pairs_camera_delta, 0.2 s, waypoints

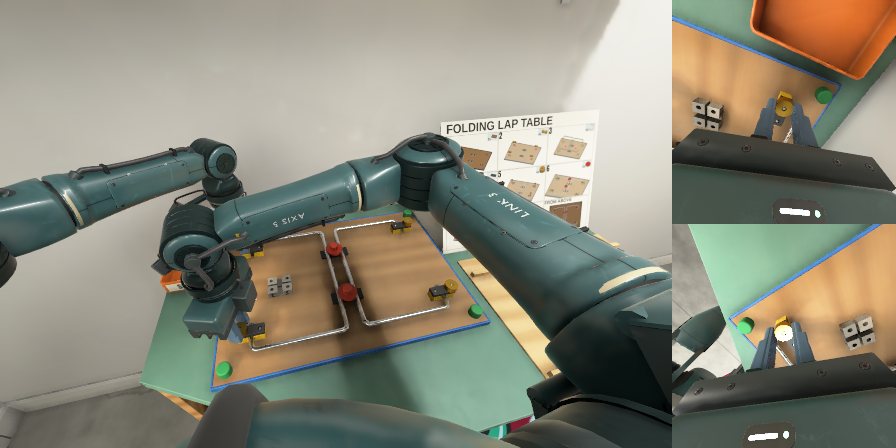R -164 174 434, 0 76 65, 7 -65 76, 23. L -209 45 580, 1 75 66, -35 -61 71, 23. Base. Head -19 41. Camera 468, 0 -75 -66

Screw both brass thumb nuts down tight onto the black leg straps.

R: position x=+0 y=+0 z=-1 rotation rx=+0.6 ry=+38.8 rz=+33.5 grip=-4 | L: position x=-2 y=+0 z=+0 rotation rx=+0.7 ry=+38.2 rz=+33.6 grip=-4 | base forward=+0 left=+0 turn_left=+0.0
